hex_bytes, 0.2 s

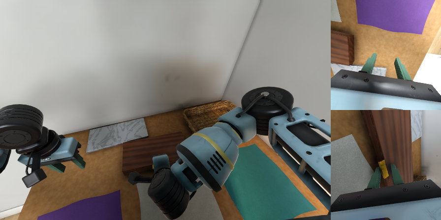R -23 479 199, -14 77 62, -16 -63 76, 29. L -305 402 161, -1 100 1, -98 0 -22, 51. Base. Head -6 43. Camera 525, 0 68 73, 100 0 0

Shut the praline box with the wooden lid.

8007E28237E7808806BD8800800800800800800895800800800800800
